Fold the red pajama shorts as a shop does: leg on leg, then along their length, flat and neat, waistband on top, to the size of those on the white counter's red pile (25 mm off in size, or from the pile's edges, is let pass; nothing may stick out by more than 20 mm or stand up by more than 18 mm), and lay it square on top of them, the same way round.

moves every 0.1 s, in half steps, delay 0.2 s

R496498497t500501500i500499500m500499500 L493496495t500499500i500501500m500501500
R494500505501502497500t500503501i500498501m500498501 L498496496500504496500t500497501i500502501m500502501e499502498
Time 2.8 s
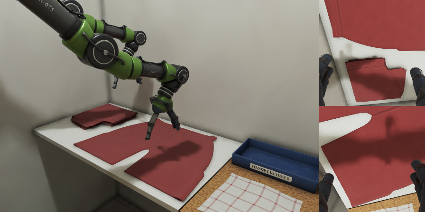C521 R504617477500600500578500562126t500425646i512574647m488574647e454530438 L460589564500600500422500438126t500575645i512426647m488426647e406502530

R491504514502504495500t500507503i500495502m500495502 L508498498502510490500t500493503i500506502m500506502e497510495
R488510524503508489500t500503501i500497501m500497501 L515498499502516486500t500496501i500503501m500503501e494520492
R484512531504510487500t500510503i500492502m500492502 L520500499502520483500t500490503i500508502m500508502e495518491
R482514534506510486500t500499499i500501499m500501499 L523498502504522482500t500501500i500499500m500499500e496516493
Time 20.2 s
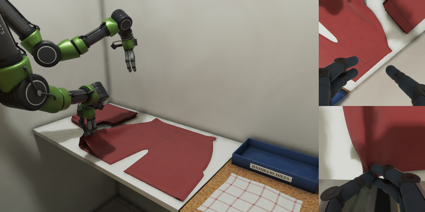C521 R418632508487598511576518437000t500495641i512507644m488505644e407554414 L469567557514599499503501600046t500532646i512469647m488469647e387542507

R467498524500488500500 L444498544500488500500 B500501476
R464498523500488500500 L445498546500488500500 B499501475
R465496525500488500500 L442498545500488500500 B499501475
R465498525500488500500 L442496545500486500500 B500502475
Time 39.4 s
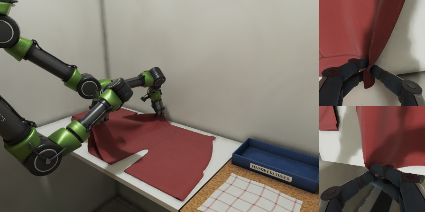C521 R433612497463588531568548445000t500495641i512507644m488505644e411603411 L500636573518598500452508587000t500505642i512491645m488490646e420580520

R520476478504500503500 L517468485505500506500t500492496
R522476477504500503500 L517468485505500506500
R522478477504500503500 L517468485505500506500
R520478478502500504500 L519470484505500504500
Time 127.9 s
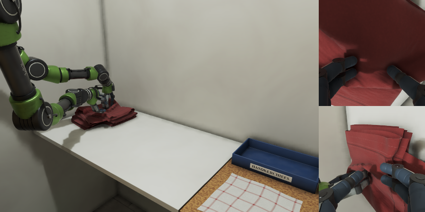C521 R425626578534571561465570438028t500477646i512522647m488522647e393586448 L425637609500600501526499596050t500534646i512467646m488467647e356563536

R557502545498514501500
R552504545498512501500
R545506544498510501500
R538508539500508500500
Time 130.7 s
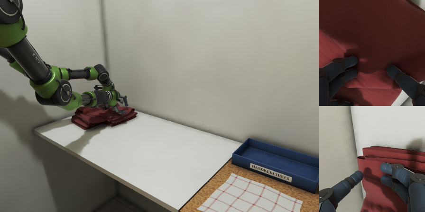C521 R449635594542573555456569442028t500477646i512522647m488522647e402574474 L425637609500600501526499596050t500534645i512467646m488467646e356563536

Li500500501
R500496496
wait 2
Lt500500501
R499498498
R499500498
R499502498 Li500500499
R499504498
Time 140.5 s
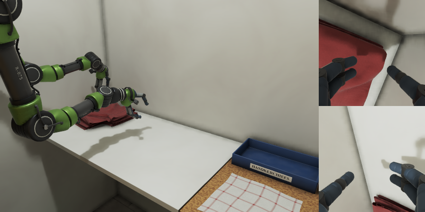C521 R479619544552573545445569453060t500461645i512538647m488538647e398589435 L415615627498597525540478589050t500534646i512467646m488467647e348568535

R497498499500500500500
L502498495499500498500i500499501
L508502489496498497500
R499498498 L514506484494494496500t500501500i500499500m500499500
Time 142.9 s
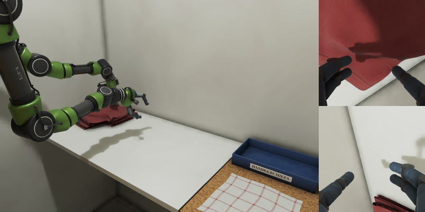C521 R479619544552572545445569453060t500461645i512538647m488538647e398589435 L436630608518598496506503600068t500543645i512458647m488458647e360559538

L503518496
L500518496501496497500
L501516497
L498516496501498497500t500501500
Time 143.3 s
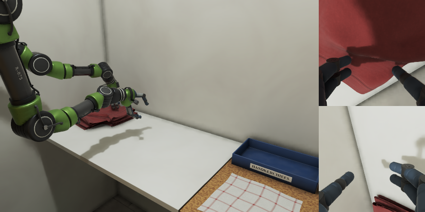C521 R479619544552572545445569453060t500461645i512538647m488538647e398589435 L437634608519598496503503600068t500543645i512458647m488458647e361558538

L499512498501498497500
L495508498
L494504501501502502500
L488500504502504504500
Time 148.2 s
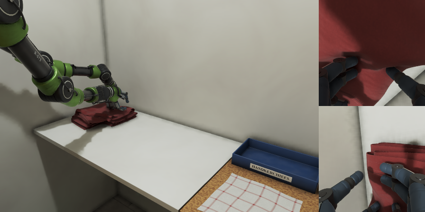C521 R450631599540573555457568441028t500477645i512522646m488522647e403571477 L429637613507600498519501598047t500533646i512468646m488469646e360555541

R499514498
R500514496
R502512495
R502510495
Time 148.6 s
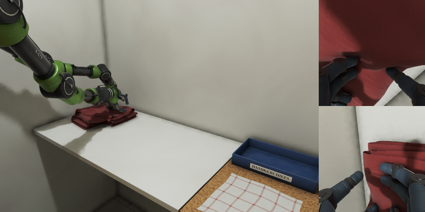C521 R450634599540573555457568441028t500477645i512522646m488522647e403569481 L429637613507600498519501598047t500533646i512468646m488469646e360555541

R501508493
R501506493
Rm500501500
R503502492
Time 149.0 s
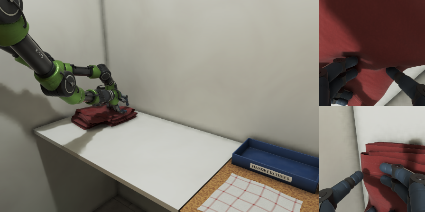C521 R450636599540573555457568441027t500477645i512521646m488521647e404567482 L429637613507600498519501598047t500533646i512468646m488469646e360555541

R504500491i500502501
R506500490m500503500
R506500490i500503501
R504500491500500500500m500504501
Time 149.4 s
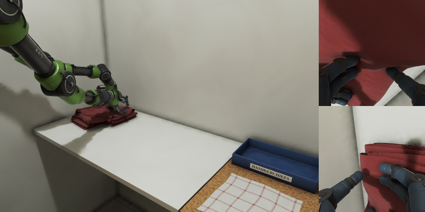C521 R450636599540573555457568441026t500477645i512520646m488520646e404567482 L429637613507600498519501598047t500533646i512468646m488469646e360555541

R503500492
Ri500503501m500504501
Rm500504501
hold
Rm500505501
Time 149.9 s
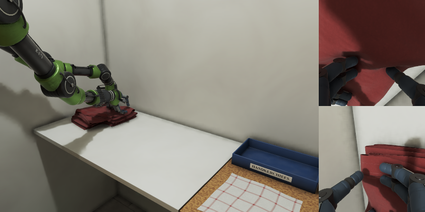C521 R451636598540573555456568441027t500477645i512522647m488521646e404568482 L429637613507600498519501598047t500533646i512468646m488469646e360555541

hold
L496498500501504502500i500500501m500500501
Ri500503500 L493498504502508504500t500503500i500497501m500497501
Rm500505502 L488498506503510505500t500506500i500495500m500494500
L484498508503510505500t500506500i500494500m500494500
L483498506503510505500t500505500
L483498506503510505500i500496500
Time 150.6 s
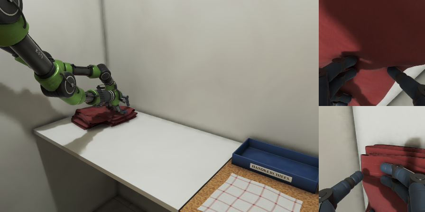C521 R451636598540573555456568441028t500477645i512522646m488522647e404568482 L428637614505600498523500597054t500536646i512465647m488465647e360555542

Rm500505501 L483498506504508507500
L484498508504508507500
L484498508502508508500
L484498508502510508500
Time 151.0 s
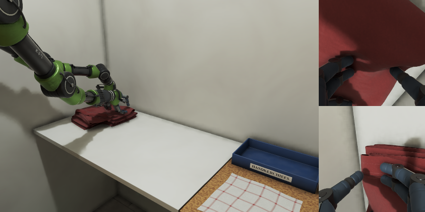C521 R451636598540573555456568441028t500477645i512522646m488522647e404568482 L426637616502600500528500596060t500539646i512461647m488463647e359556542

Ri500502501 L484498508501510506500i500501500
L483498506501510506500
L483496506501508506500
L485496506504508507500i500502500
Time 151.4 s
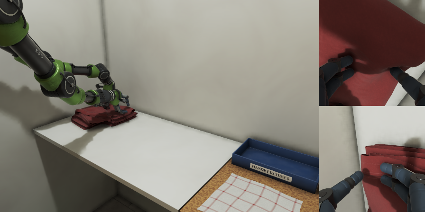C521 R451636598540573555456568441028t500477645i512522646m488522647e404568482 L424638617498600500533500595061t500539646i512460647m488462647e359555543

L487498505503506505500
L492498502i500502500m500499500
Rm500505500 L496498500501502502500
hold
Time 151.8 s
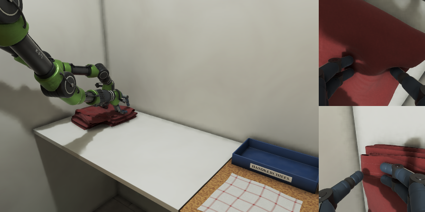C521 R451636598540573555456568441028t500477645i512522647m488522647e404568482 L421637619494600502537501593061t500539646i512461647m488462647e359555544

Li500502500
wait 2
L494498501501504502500
L488498504502506504500
Rm500505502 L485498506501508506500
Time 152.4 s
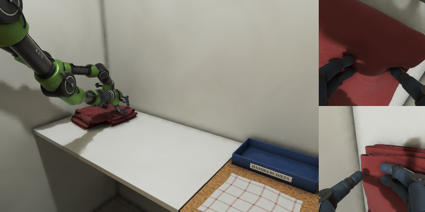C521 R451636598540573555456568441028t500477645i512522647m488522646e404568482 L421637619493600502538501593061t500539646i512462647m488462647e359555544

L483498506501508506500i500502500
L483498506502508508500t500499500
Ri500501500 L484498508504508507500
Rm500505501 L484498508504508507500i500501499
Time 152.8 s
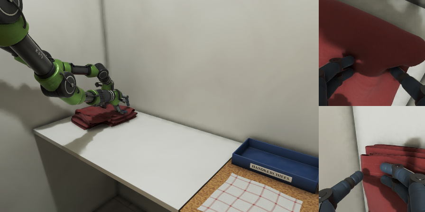C521 R451636598540573555456568441028t500477645i512522647m488522647e404568482 L419637620490599503542502591060t500539646i512462647m488462647e359554544

L483498506504508507500
L483498506503508505500m500501500
L483498506503508505500
L483498506503508505500
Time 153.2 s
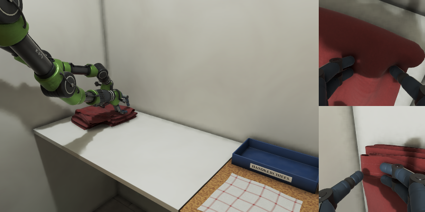C521 R451636598540573555456568441028t500477645i512522647m488522647e404568482 L417637622486599505546502589059t500539646i512463646m488461647e358554545

L483500506504508507500i500499501
Ri500502500 L483500506504508507500t500501500
L483500506504508507500
hold
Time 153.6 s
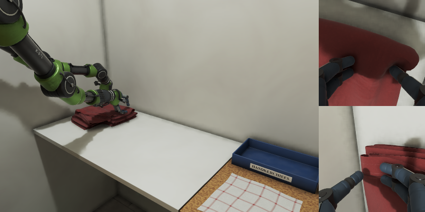C521 R451636598540573555456568441028t500477645i512522647m488522647e404568482 L415637623484598507549502587059t500539646i512463646m488462647e357555545

hold
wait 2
L494498501501500502500
L493496504
Ri500502501 L490496507504498503500
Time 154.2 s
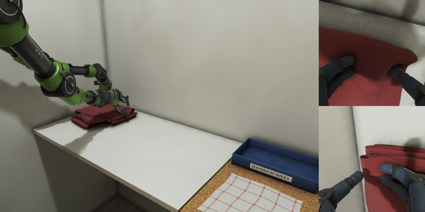C521 R451636598540573555456568441028t500477645i512522646m488522647e404568482 L413637625481598509552503585060t500539645i512462647m488462647e357556545

L489496510504498503500
L488498511505498504500
L488496511505498504500
L488496508
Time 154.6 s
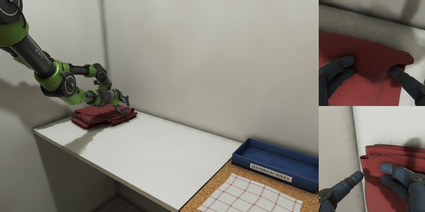C521 R451636598540573555456568441028t500477645i512522647m488522647e404568482 L411637626480597510552502586060t500539645i512462647m488462647e357555546

L490496507504498503500
Rm500506500 L491496505
L493496504503498501500
hold
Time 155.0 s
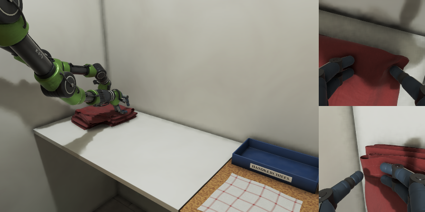C521 R451636598540573555456568441028t500477645i512522647m488522647e404568482 L410637628478597511551502586060t500539645i512462647m488462647e357554547

hold
Ri500501500
Rm500505502
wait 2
L496494497
L496490497t500500499
L496486497
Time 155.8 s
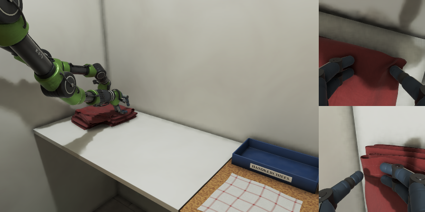C521 R451636598540573555456568441028t500477645i512522647m488522647e404568482 L409637629478597512550501587060t500539645i512462647m488462647e357553547

L498484496
L498480496
L497478495t500500501
L496474493
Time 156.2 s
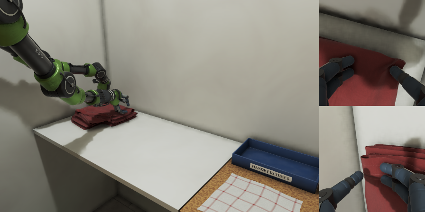C521 R451636598540573555456568441028t500477645i512522646m488522647e404568482 L409635629478597512550501587060t500539645i512462647m488462647e356555546

L495472491
L495470489
L493470486
Ri500502501 L491468482
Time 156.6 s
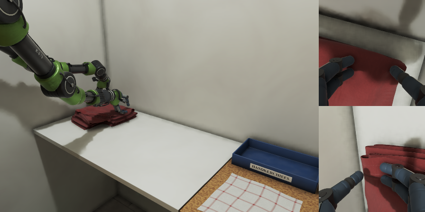C521 R451636598540573555456568441028t500477645i512522646m488522647e404568482 L409631629478597512550501587060t500539645i512462647m488462647e355558544

L492468480
L492468480
L491470482
L492474484
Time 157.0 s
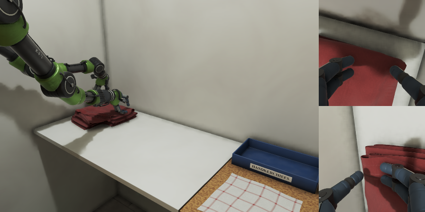C521 R451636598540573555456568441028t500477645i512522647m488522647e404568482 L408627626478597512550501587060t500539646i512462647m488462647e352562541

L492478484
Ri500501500
hold
hold
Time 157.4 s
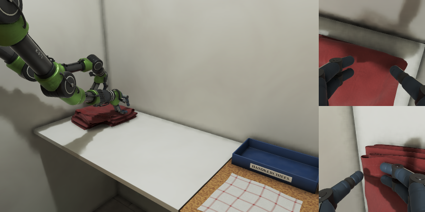C521 R451636598540573555456568441028t500477645i512522647m488522647e404568482 L406622624478597512550501586060t500539646i512462647m488462647e350565539

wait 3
L504498498504500498500t500492500i500508500m500508500
L507496501508498494500t500488500i500512500m500512500
L512498501512498489500t500488500i500512500m500512500
L514498502515498486500t500498500i500501500m500501500
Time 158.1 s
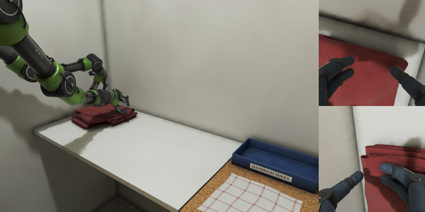C521 R451636598540573555456568441028t500477645i512522647m488522647e404568482 L406622623478597512550501587059t500539646i512462647m488462647e350566538

L517498502518498482500t500490497i500508498m500507498
Ri500502500 L520498503519496481500t500496500i500504500m500504500
L521500505522496477500t500492498i500507499m500507499
L521500505524496476500t500482494i500515496m500515496
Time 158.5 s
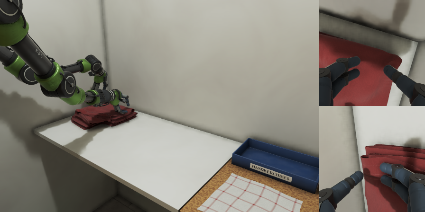C521 R451636598540573555456568441028t500477645i512522647m488522647e404568482 L408622624484597519549490587038t500528645i512473646m488473646e348568536

L519502506526496476500t500498500i500502500m500502500
L519502506527496475500t500490497i500509498m500508498
L520502508527496475500t500510504i500493503m500494503
L520504508528496472500i500494502
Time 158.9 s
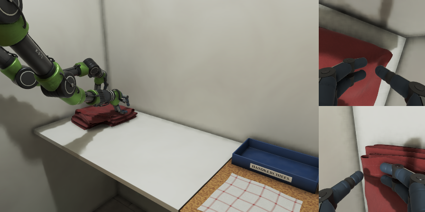C521 R451636598540573555456568441028t500477645i512522646m488522647e404568482 L412622626496595532544473586011t500513642i512485644m488484644e345572531

L521504510527496473500m500494502
L520508508527496475500
L519510511524496476500
L516514510523498479500
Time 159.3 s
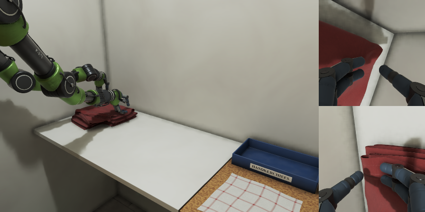C521 R451636598540573555456568441028t500477645i512522646m488522647e404568482 L416622628509588546536454581025t500522645i512479647m488479647e342576527

L514514513518498482500
L511516512515498486500
L509518513510498488500
L507520514507500492500
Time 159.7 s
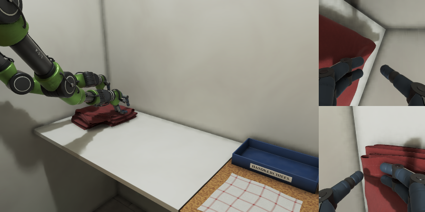C521 R451636598540573555456568441028t500477645i512522646m488522647e404568482 L419625630518580557528440575027t500523646i512478647m488478647e341576526

L504520516
L501520515502500499500
L498520514
L496518513499500503500
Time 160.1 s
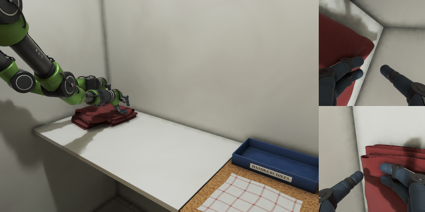C521 R451636598540573555456568441028t500477645i512522646m488522647e404568482 L420628633522576561525435572027t500523646i512478647m488478647e343575528

Ri500501501 L495514512
L492514511
L493512508
L491510509
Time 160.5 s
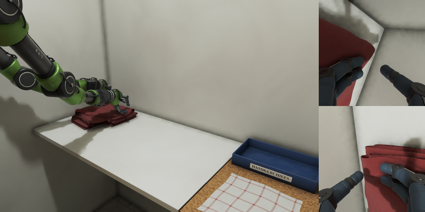C521 R451636598540573555456568441028t500477645i512522646m488522647e404568482 L420631636522576561525435572027t500523646i512478647m488478647e345572531

L492510506
L492508506
L493508504
L493504504
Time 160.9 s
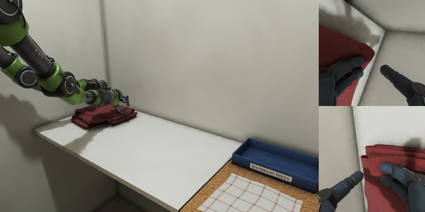C521 R451636598540573555456568441028t500477645i512522647m488522647e404568482 L419634638521576561526435572027t500523646i512478647m488478647e346571533

Ri500502500 Lm500499500
L496500500
hold
Li500499500
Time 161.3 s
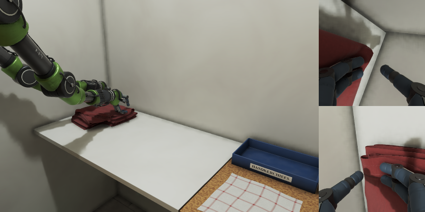C521 R451636598540573555456568441028t500477645i512522647m488522647e404568482 L418635639521576561526436572027t500523646i512478647m488479647e346570534

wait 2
L497500499
L497502499m500498500
L496504500i500498500
L496504500
hold
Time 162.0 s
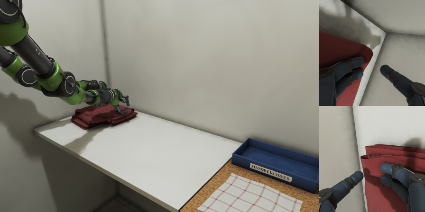C521 R451636598540573555456568441028t500477645i512522647m488522647e404568482 L418635639521576561526436572027t500523646i512479646m488479646e346570534

Li500498501
L497498499m500498501
L497494499i500497501
L498488501
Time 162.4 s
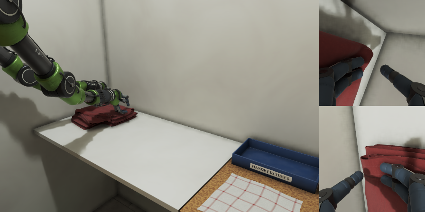C521 R451636598540573555456568441028t500477645i512522647m488522647e404568482 L418636639521576561526436572027t500523646i512479646m488478646e346570535

L498486501i500498501
L498482501
L499480498
L498478496
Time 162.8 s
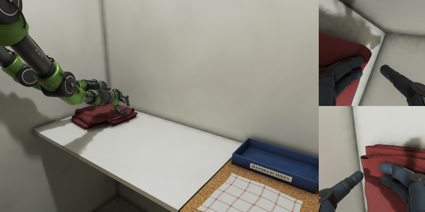C521 R451636598540573555456568441028t500477645i512522647m488522647e404568482 L418635639521577561526436572029t500523646i512477647m488477647e346570535

L496478493m500501500
L495478489i500501500
L492478484
L487476475
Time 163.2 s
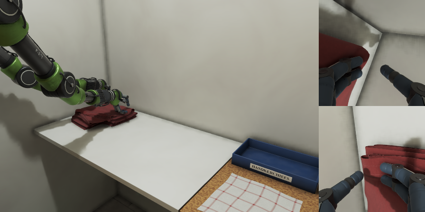C521 R451636598540573555456568441028t500477645i512522647m488522647e404568482 L418632639521576561526435572029t500523646i512476647m488477647e345571533

Ri500501500 L481476467
L474478457
L468480451
L465482444
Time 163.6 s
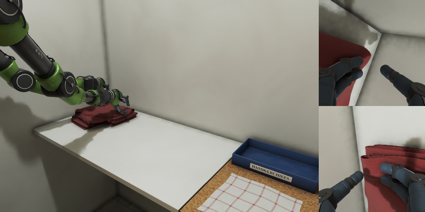C521 R451636598540573555456568441028t500477645i512522647m488522647e404568482 L416628636521576561526435572028t500523646i512477647m488478647e341575529

L462484439
L459488433
L456490432
Rm500504501 L456492432
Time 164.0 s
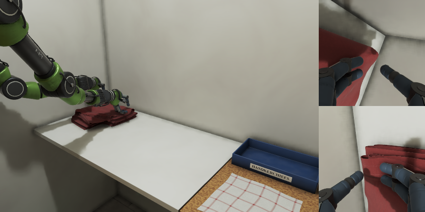C521 R451636598540573555456568441028t500477645i512522646m488522647e404568482 L410625628521576561526435572028t500523646i512477647m488478647e333582520

L457494434
L461498437
L463500440
L465504446
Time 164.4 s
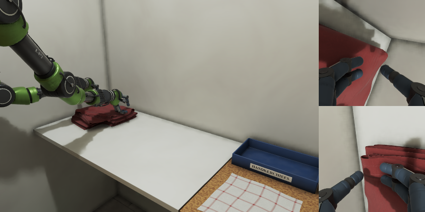C521 R451636598540573555456568441028t500477645i512522646m488522647e404568482 L403624617521576561526435572028t500523646i512477647m488478647e324586510

L468506451
L474508457
L476510463
L478512471
